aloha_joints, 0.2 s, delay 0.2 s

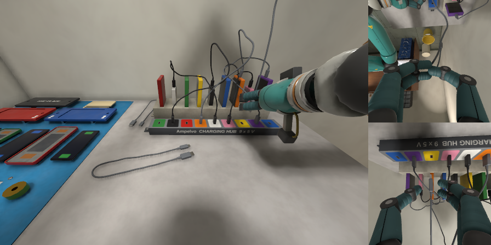R joints 63 61 -79 128 4 -81 6, 510 -195 119, 86 -6 -50, 4 100 -5, 31, tips 0 -25 145, 12 24 146, -12 24 147. L joints 116 10 -46 36 103 -83 -131, 512 -215 443, 0 -65 -76, 99 -9 8, 0, tips 0 6 130, 12 -4 131, -12 -3 130. Torso joints 484. Base. Head 0 33. Camera 197 0 260, 84 0 -54, 0 -100 0
[2.019, 0.175, -0.800, 0.628, 1.791, -1.444, -2.292, 0.00, 0.000, 0.006, 0.130, 0.012, -0.004, 0.131, -0.012, -0.003, 0.130, 1.107, 1.061, -1.373, 2.232, 0.071, -1.416, 0.104, 0.25, 0.000, -0.025, 0.145, 0.012, 0.024, 0.146, -0.012, 0.024, 0.147, 0.484, 0.000, 0.000, 0.000, -0.001, 0.576]

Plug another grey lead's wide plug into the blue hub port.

[2.019, 0.174, -0.800, 0.627, 1.791, -1.444, -2.293, 0.00, 0.000, -0.001, 0.124, 0.012, 0.002, 0.127, -0.012, 0.002, 0.127, 1.105, 1.063, -1.373, 2.215, 0.067, -1.386, 0.099, 0.25, 0.000, -0.025, 0.145, 0.012, 0.024, 0.146, -0.012, 0.024, 0.147, 0.484, 0.000, 0.000, 0.000, -0.002, 0.575]
